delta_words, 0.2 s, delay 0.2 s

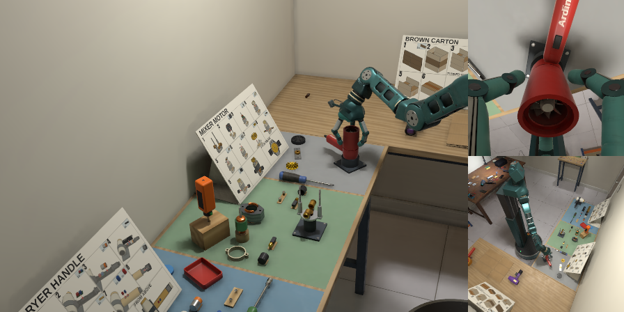R 354 1020 1749, 1 100 1, 97 -1 24, 65, tips 0 -40 152, 36 21 153, -35 20 152. Base. Camera 1134, -4 52 85, 100 8 0

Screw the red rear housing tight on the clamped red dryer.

R up 1 ccw 42 open 1t500500500i500500500m500500500 B500500500
